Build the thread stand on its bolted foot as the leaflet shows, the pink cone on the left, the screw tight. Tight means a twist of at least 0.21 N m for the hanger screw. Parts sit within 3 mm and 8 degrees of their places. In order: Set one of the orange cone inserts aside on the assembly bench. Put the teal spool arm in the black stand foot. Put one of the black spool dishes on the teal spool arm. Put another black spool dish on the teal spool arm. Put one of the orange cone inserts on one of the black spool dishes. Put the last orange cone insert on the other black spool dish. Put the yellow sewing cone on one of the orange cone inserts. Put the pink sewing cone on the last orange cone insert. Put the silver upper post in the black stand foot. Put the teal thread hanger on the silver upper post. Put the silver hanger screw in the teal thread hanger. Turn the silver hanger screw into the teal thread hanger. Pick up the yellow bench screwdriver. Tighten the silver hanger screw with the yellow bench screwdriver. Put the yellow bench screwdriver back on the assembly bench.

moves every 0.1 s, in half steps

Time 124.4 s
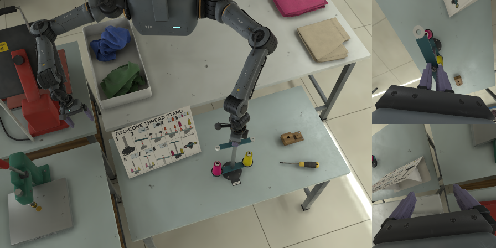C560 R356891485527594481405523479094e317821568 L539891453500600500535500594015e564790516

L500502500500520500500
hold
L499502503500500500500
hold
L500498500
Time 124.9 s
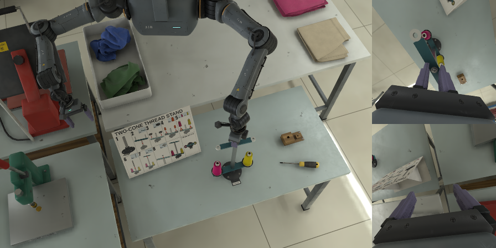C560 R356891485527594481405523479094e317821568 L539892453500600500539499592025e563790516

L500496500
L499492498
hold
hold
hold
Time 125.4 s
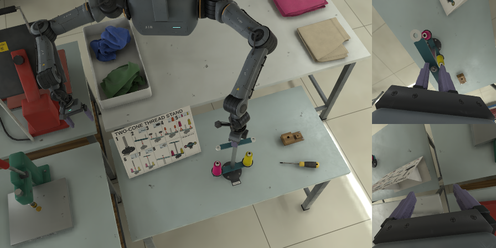C560 R356891485527594481405523479094e317821568 L539891453500600501539499592025e563789516

hold
hold
hold
hold
hold
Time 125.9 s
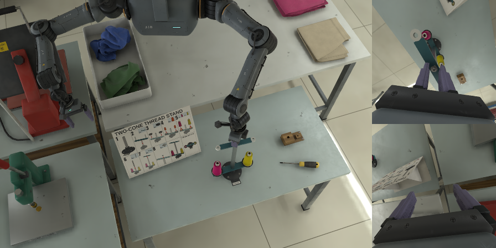C560 R356891485527594481405523479094e317821568 L539891453500600501539499592025e563789516

hold
hold
hold
hold
hold
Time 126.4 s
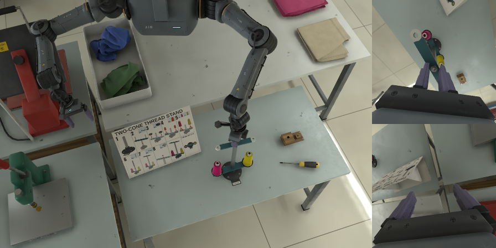C560 R356891485527594481405523479094e317821568 L539891453500600501539499592025e563789516

hold
hold
hold
L500500500500456500500
L500500500500410500500
L501500502500394500500
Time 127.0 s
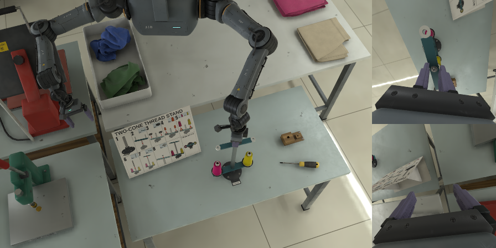C560 R356891485527594481405523479094e317821568 L539891453500600501506499600025e564791516

L501500502500394500500
L500500500500394500500
L500500500500394500500
L502500499500394500500
L500500500500394500500e505512502
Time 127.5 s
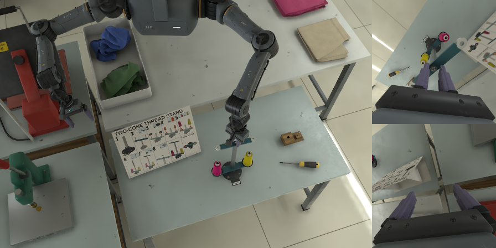C560 R356891485527594481405523479094e317821568 L539890453500600500419500558025e567797517

L500500500500394500500
L500500500500394500500e500500500
L500502500500394500500
L500498500500394500500e500498500
L501500502500394500500
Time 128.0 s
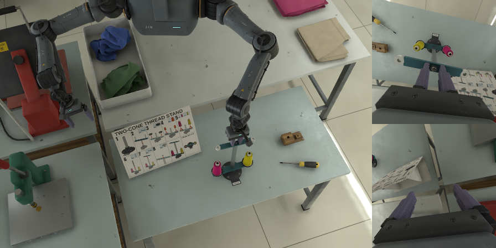C560 R356891485527594481405523479094e317821568 L539890453500600500408500461025e568798517

L499500498500394500500e497496499
L500502500501394502500
L498498501500394500500e500500500
L501500502502394499500e500496500
L499500498500394500500e497492499
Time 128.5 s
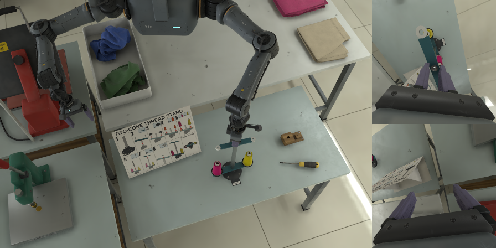C560 R356891485527594481405523479094e317821568 L539890453500600500484500401025e568798517

L500502500500394500500e497494499
L501500502500394500500
L500498500500394500500e500500500
L500500500500394500500
L500500500500394500500e497494499
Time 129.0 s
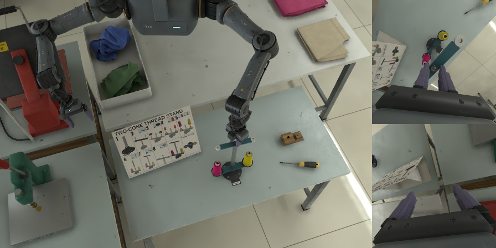C560 R356891485527594481405523479094e317821568 L539890453500600499575499434025e568799517

L501500502501394502500
L500498500500394500500e496500497
L500500500502394499500
L499500498500394500500e503508501
L501502502500400500500
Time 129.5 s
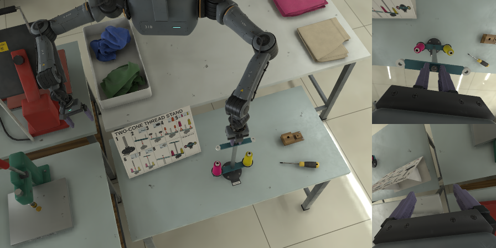C560 R355891485527594481405523479094e317821568 L539890453501600500596499529025e567799517

L501498502500438500500
hold
hold
L500502500500500500475
hold
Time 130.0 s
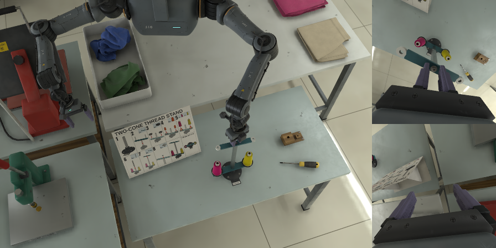C560 R356891485527594481405523479094e317821568 L539890454500600500584499554025e568800517

hold
hold
hold
hold
L500500500500508500500
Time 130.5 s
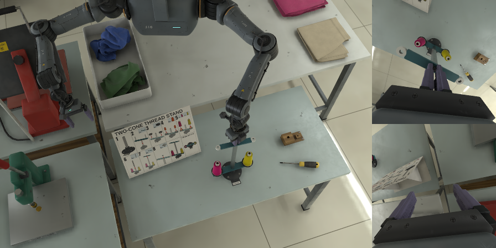C560 R356891485527594481405523479094e317821568 L539890454500600500584499554009e568801517

L500500500500546500500
L500500500500586500500e495482498
L500500500500604500500
L500500500500608500500
L500500500500610500500e496480500
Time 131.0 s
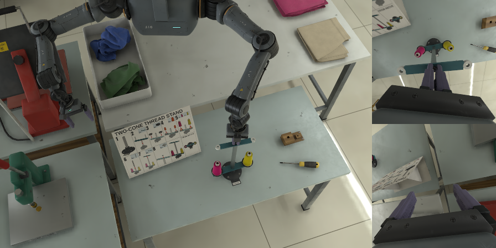C560 R356891485527594481405523479094e317821568 L539890454501600500598499482009e567797517

L498500501500610500500
L497500499500608500500
L497500499500608500500e493480499
L500500500500608500500e495488498
L500500500500608500500
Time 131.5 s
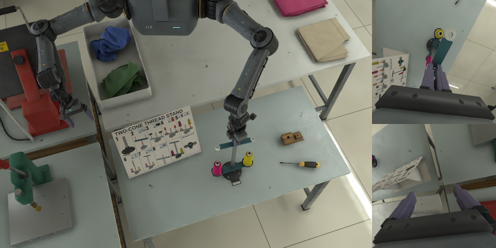C560 R356891485527594481405523479094e317821568 L539890454501600500534500406009e565792517

L500500500500608500500e503504501
L500500500500608500500
L500500500501608502500e504500503
L500500500500608500500
L500500500500608500500e500500500
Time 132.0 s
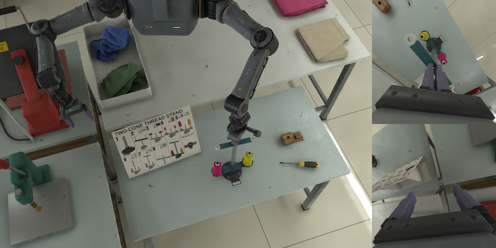C560 R356891485527594481405523479094e317821568 L539890454500600500437500422009e565792517

L498500501500610500500e502510499
L500500500500608500500
L500500500498608501500e500498500
L500500500499608503500
L500500500500608500500e500502500
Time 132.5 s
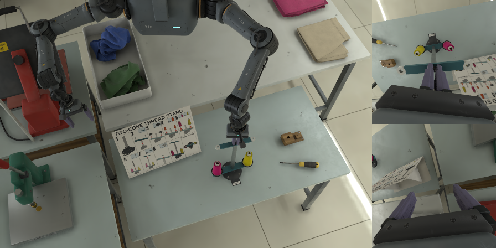C560 R356891485527594481405523479094e317821568 L539891454499600500401499514009e565792517

L498500501500608500500
L500500500500608500500e503504501
L500500500500608500500
L500500500500610500500e500500500
L500500500500610500500
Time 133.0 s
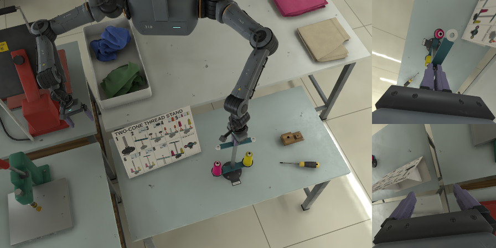C560 R356891485527594481405523479094e317821568 L539891454500600500462500593009e565792516

L500500500500608500500
L500500500500608500500
L500500500500600500516
L500500500500562500500
L500500500500522500500
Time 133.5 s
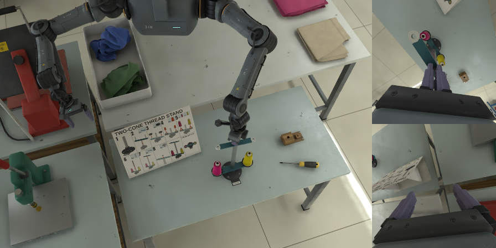C560 R356891485527594481405523479094e317821568 L539891454500600501547499588015e563788516

L500500500
hold
L500498500
hold
L500498500
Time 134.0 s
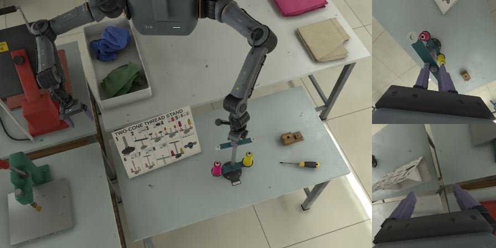C560 R356891485527594481405523479094e317821568 L539890454500600500549500587025e563788516

hold
hold
hold
L500500500500454500500
L500500500500408500500
L500500500500394500500
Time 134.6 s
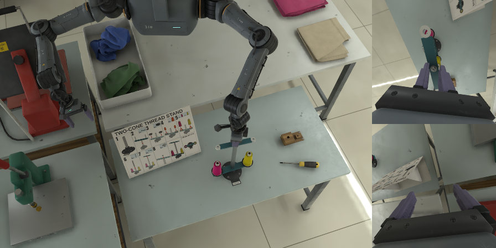C560 R356891485527594481405523479094e317821568 L539890454500600500506500600025e564790516

L501500502500394500500
L500500500500392500500
L500500500500392500500
L500502500500392500500
L502500499500392500500
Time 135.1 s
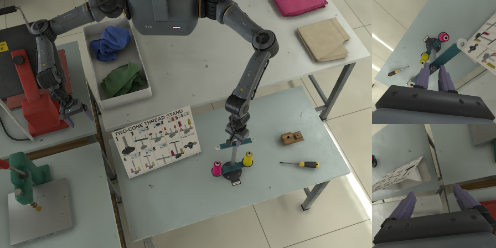C560 R356891485527594481405523479094e317821568 L539890454500600500418500557025e567796517

L500500500500392500500
L500500500500394500500e500500500
L500500500500394500500
L499500498500392500500e500500500
L500502500501390502500e500500500
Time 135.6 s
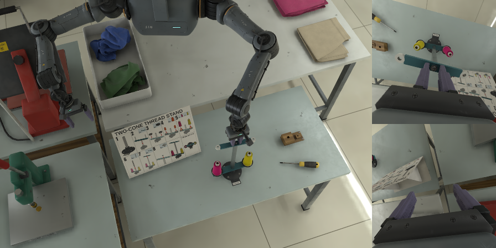C560 R356891485527594481405523479094e317821568 L539890454500600500409499459025e568798517

L500500500500392500500e500500500
L501500502502392499500e497494499
L500500500500392500500
L500498500500392500500e500498500
L500500500500394500500
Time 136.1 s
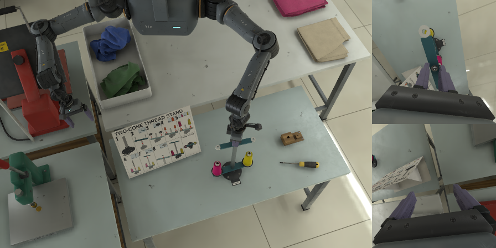C560 R356891485527594481405523479094e317821568 L539890454500600500489500401025e568798517

L499500498500394500500e497494499
L501502502500392500500
L500498500500392500500e497494499
L502500499500392500500
L499500498500392500500e496500497
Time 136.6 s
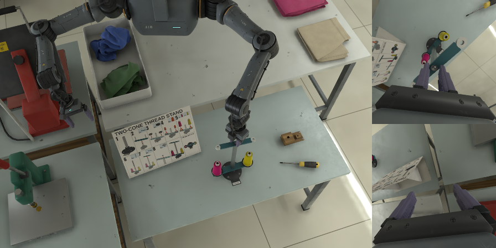C560 R356891485527594481405523479094e317821568 L539890453501600499579499439025e567798517

L501502502503392501500
L500500500500392500500e496500497
L500502500500392500500e500498500
L500500500500392500500
L500502500500400500500e503512501
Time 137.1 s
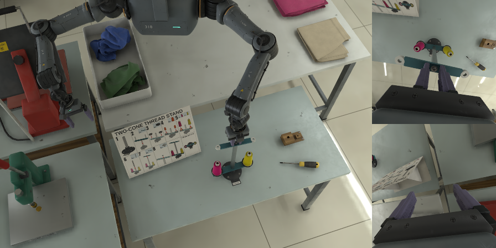C560 R356891485527594481405523479094e317820568 L539891454501600500593499536025e567799517

L501502502500438500500
hold
hold
L499500498500500500475
hold
